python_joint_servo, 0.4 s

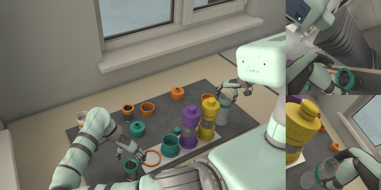R joints 107 88 -122 134 -144 41 -121, 409 -247 149, 0 0 -100, 93 36 0, 52, tips 13 8 104, 18 73 105, 3 73 105. L joints 39 66 -36 111 145 -110 -47, 341 239 112, 0 0 -100, 63 78 0, 72, tips 13 3 105, 18 -82 105, 4 -82 105. Torso joints 302. Base. Camera -180 427 886, 69 -33 -65, -45 -89 -3
right.servo_j([1.875, 1.544, -2.125, 2.343, -2.516, 0.724, -2.110])
right.gripper.move(0.052)
right.move_thumb(0.013, 0.008, 0.104)
right.move_index(0.018, 0.073, 0.105)
right.move_middle(0.003, 0.073, 0.105)
left.servo_j([0.677, 1.151, -0.630, 1.942, 2.537, -1.913, -0.821])
left.gripper.move(0.072)
left.move_thumb(0.013, 0.003, 0.105)
left.move_index(0.018, -0.082, 0.105)
left.move_middle(0.004, -0.082, 0.105)
torso.move(0.302)
base.move(0.000, 0.000, 0.000)

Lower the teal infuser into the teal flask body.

right.servo_j([1.948, 1.552, -2.124, 2.343, -2.396, 0.734, -2.201])
right.gripper.move(0.038)
right.move_thumb(0.014, 0.018, 0.104)
right.move_index(0.018, 0.067, 0.105)
right.move_middle(0.003, 0.070, 0.105)
left.servo_j([0.676, 1.152, -0.630, 1.943, 2.537, -1.912, -0.821])
left.move_index(0.018, -0.082, 0.106)
